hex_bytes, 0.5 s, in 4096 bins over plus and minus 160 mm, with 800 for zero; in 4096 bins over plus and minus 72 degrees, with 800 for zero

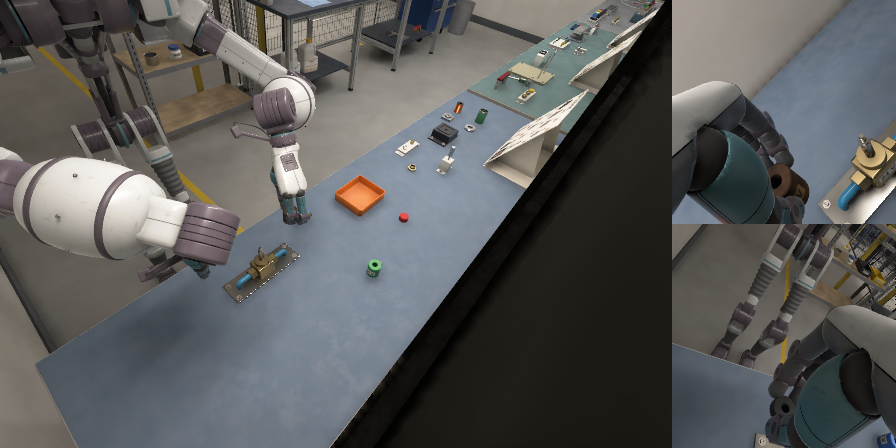R -239 626 405, 0 100 1, -54 -1 84, 18, tips 22 39 154, 34 77 155, 9 78 154. L -65 630 588, 1 100 -1, -47 1 88, 33, tips 23 -35 152, 30 -85 154, 6 -90 154. Camera 804, 7 75 66, 100 -9 0

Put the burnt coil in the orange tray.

8027FF800800800800FA28008008007FC7F87F18008008001B5A8C8FA7FD80099ED8D800800800800800800800800800
